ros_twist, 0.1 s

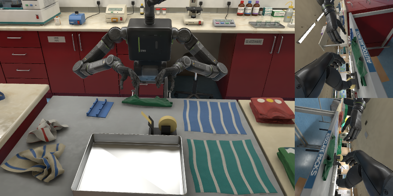R 483 -97 876, 89 3 -45, 12 95 29, 60, tips 15 9 124, 21 84 126, 4 84 126, -13 85 122, -27 87 109. L 481 107 876, 90 -1 -44, -13 95 -29, 59, tips 15 -10 124, 21 -84 125, 4 -84 125, -13 -85 122, -28 -87 110. Base. Camera 1700 85 1520, -86 -5 -51, -6 100 0

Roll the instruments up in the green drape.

right_twist: {linear: {x: 0.006, y: 0.004, z: 0.006}, angular: {x: 0.13, y: 0.46, z: -0.04}}
right_gripper: {position: 0.063}
right_thumb: {thumb_x: -0.001, thumb_y: -0.015, thumb_z: 0.000}
right_index: {index_x: 0.000, index_y: 0.000, index_z: 0.000}
right_middle: {middle_x: 0.000, middle_y: 0.010, middle_z: 0.000}
right_ring: {ring_x: 0.000, ring_y: 0.000, ring_z: 0.000}
right_little: {little_x: 0.001, little_y: 0.015, little_z: 0.000}
left_twist: {linear: {x: 0.007, y: -0.002, z: 0.003}, angular: {x: -0.17, y: 0.50, z: 0.04}}
left_gripper: {position: 0.063}
left_thumb: {thumb_x: 0.000, thumb_y: 0.000, thumb_z: 0.000}
left_index: {index_x: 0.000, index_y: -0.012, index_z: 0.000}
left_middle: {middle_x: 0.000, middle_y: 0.000, middle_z: 0.000}
left_ring: {ring_x: 0.000, ring_y: -0.011, ring_z: 0.000}
left_little: {little_x: 0.000, little_y: 0.000, little_z: 0.000}
cmd_vel: {linear: {x: 0.000, y: 0.000}, angular: {z: 0.00}}
